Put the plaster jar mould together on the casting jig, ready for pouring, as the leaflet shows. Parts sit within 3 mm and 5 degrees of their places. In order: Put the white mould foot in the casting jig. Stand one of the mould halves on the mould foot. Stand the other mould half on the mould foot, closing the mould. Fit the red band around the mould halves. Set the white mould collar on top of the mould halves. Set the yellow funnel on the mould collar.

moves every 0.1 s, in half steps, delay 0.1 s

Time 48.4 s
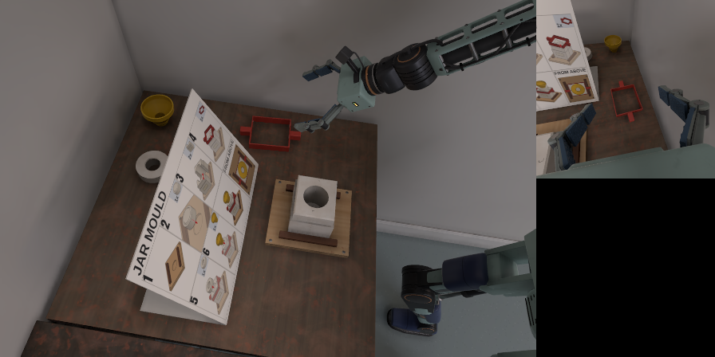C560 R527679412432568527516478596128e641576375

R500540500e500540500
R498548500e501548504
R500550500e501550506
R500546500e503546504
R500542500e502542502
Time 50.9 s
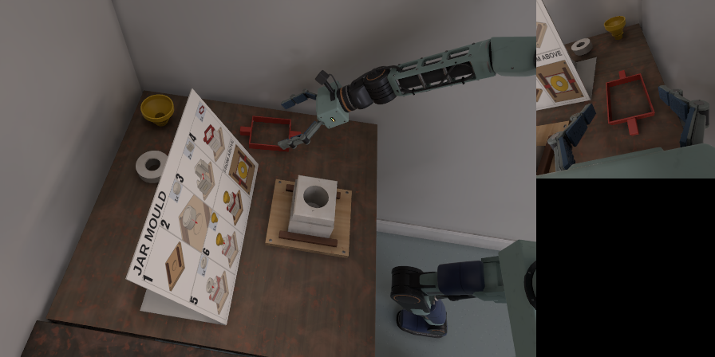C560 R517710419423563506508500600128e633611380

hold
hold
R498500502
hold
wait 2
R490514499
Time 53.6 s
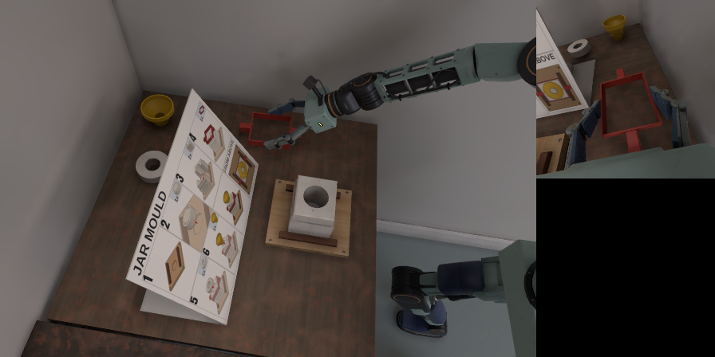C560 R510710416423563512515500599099e629612380

R505438461500532500500
R505444459500534500500
R505450459500536500500e524490499
R507458461500536500500
R511462458500536500500
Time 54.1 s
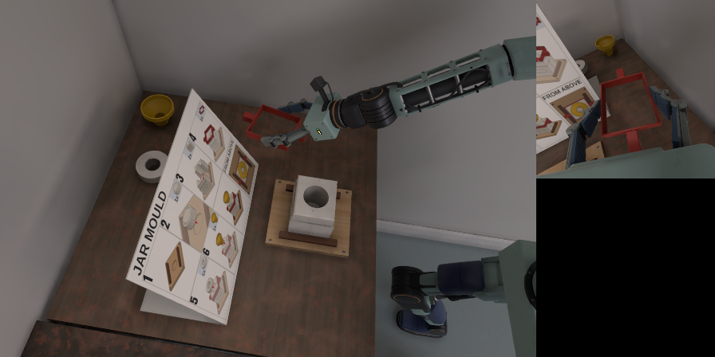C560 R512696406430563534544499590099e637607379

R512466456500536500500
R512470454500538500500
R514476458500538500500e457482482
R516480457500536500500
R516482453500538500500
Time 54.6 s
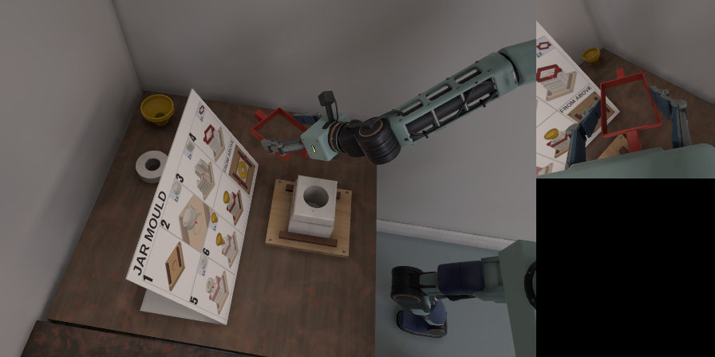C560 R516686393448563558574500567099e628600374

R516486453500538498500
R518486453500538498500e438494472
R520488453500538500500
R520488451500538500500
R519490449500538500500
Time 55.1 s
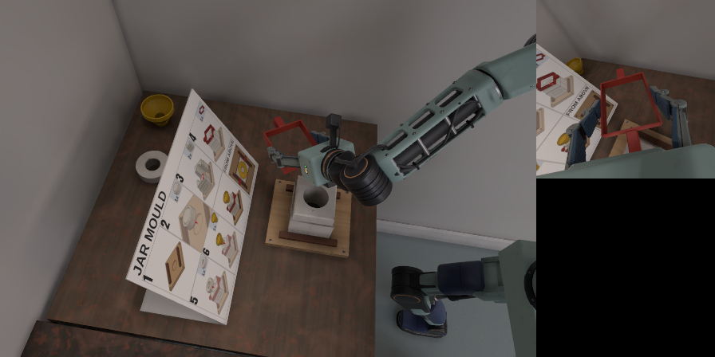C560 R522682379471563572593500537099e612598366

R521490449500538498500e437508468
R523492446500538498500e439512468
R525494442500538500500e441512464
R528498436500540500500e441500449
R528510438500536498500e443488437
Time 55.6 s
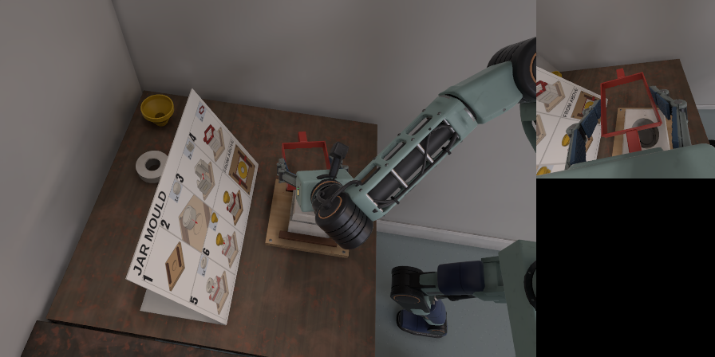C560 R529680364499563578600500501099e596599355

R525522442500530498500e449486436
R516530457498522500500e463490448
R509532475e478496469
R505524491e490502489
hold
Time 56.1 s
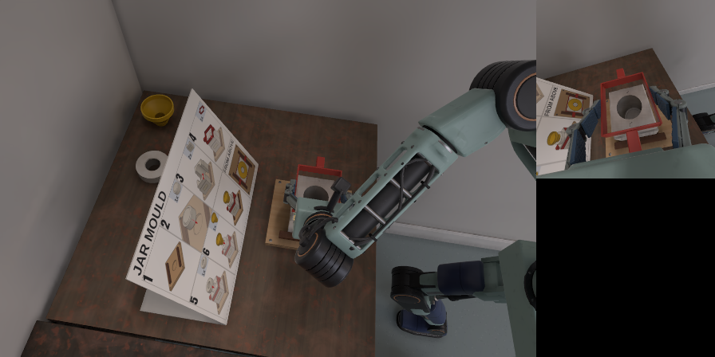C560 R533687354512563577599500485099e587597344

hold
hold
R498502500
R498506500500502500500
R498510500
R500510500
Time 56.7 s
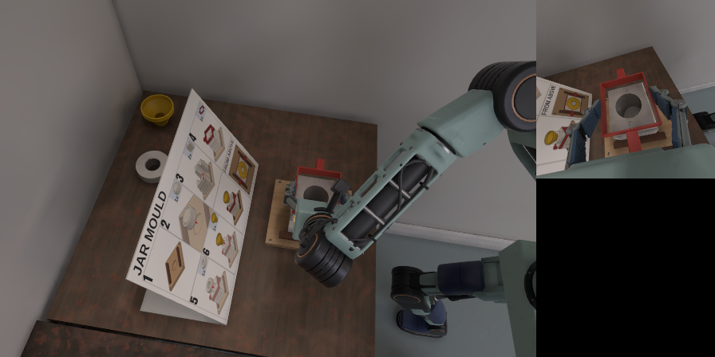C560 R533688354512563576599500485099e587597344

R500510500
R500510500
R500510500
R500508500
R500508500
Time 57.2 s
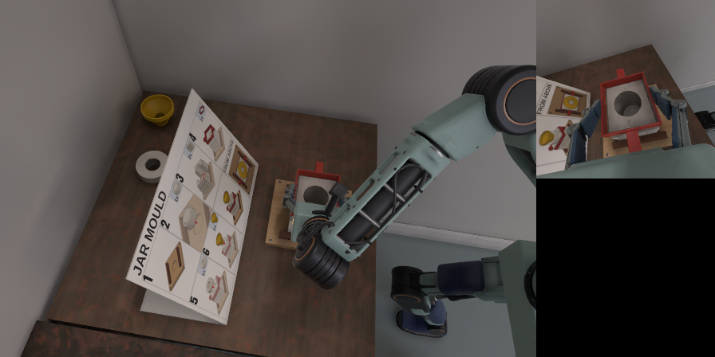C560 R533691354512563577599500484099e586599344

R500510500
R500510500
R500510500
R500510498
R500510498
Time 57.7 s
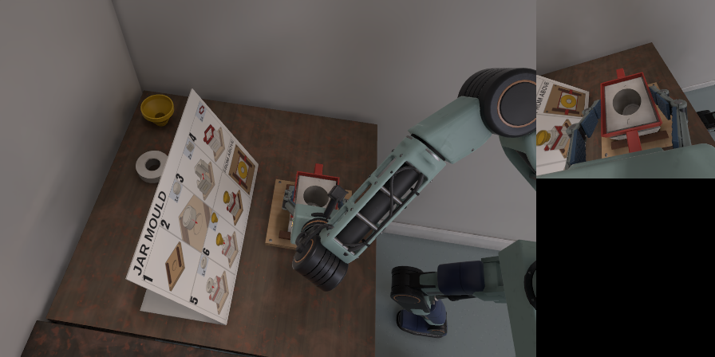C560 R533694354512563577599500484099e584601344

R500510500
R500510500
R500508500
R500506500
R500506500
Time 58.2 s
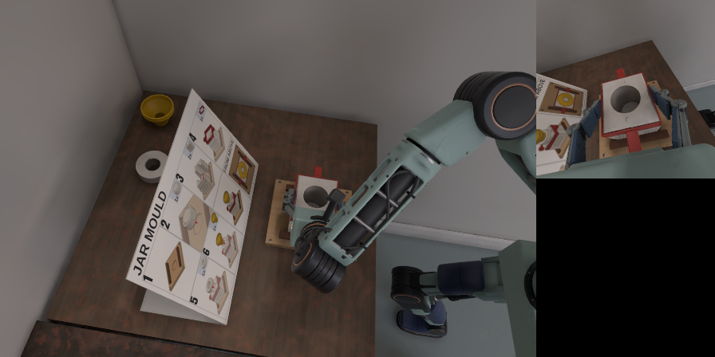C560 R533696354512563577599500484099e583602344

R500504500
R500502500e499508504
hold
R500502500
hold
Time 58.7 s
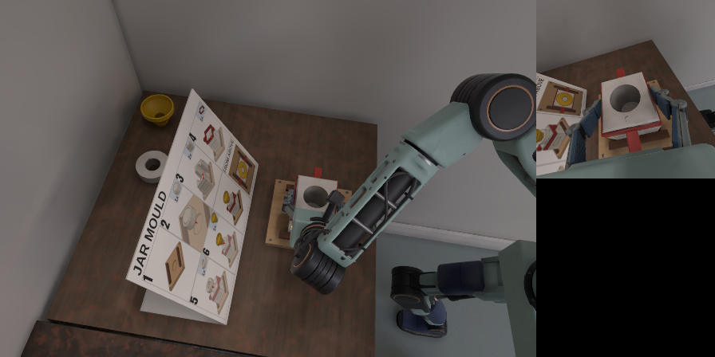C560 R533697354512563577599500484099e583603345

hold
R500502500500500500526
hold
hold
hold
hold
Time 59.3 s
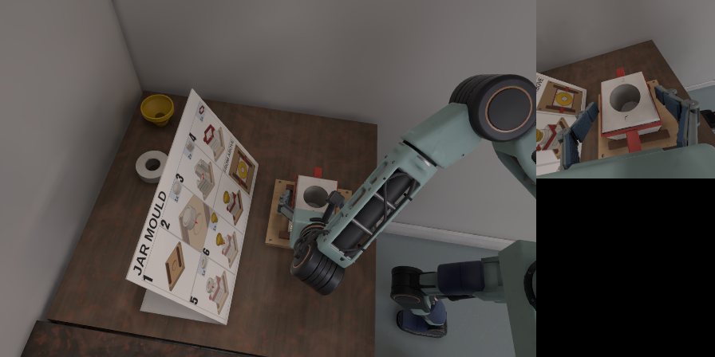C560 R533697354512563577599500484123e583604345

hold
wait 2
R497480494500500500491
R495458491500498500500
R491448493500488500500
R488452502502476500500e533460504
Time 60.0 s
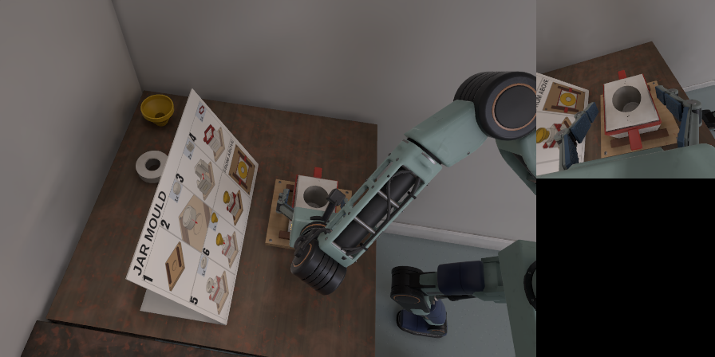C560 R532691353511563577599500487116e586598343

R485462508502468500500e538462511
R484468514502464500500e544462512
R484474514502462502500e548462512
R485478512502462502500e550464511
R485480512502464500500e550466511
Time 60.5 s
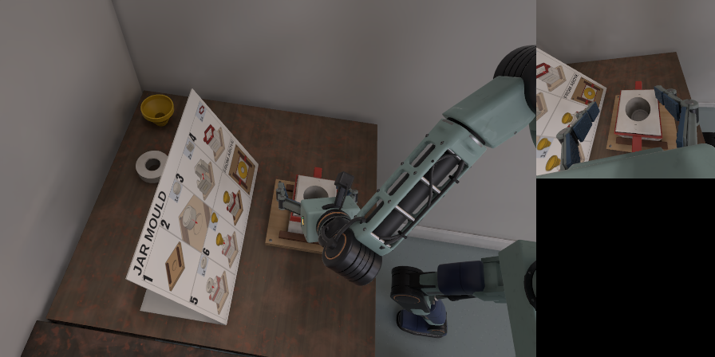C560 R528682355485562577598500519116e598588346

R485480512502464500500e552468511
R485480512502462502500e556470513
R485482512502462502500
R483482512500462502500
R483484512500464502500
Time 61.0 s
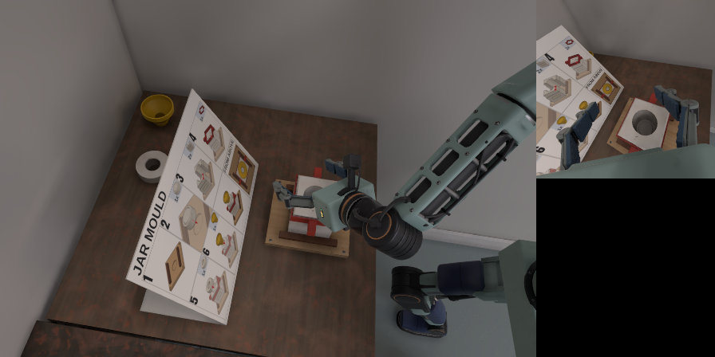C560 R524677359458560568585500552116e613579349

R483484512502464502500e560484514
R482484513502462502500e563488516
R483482512500462502500e564488514
R483480512500462502500e562490514
R482480513500462502500e559496516
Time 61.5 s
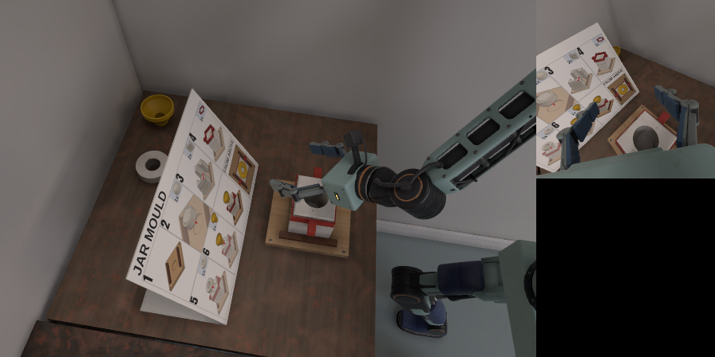C560 R519672362436558550562500579116e630576353

R480478515500462502500e555502517
R478476515500464502500e548504514
R480474513500468502500
R487482510500480502500
hold
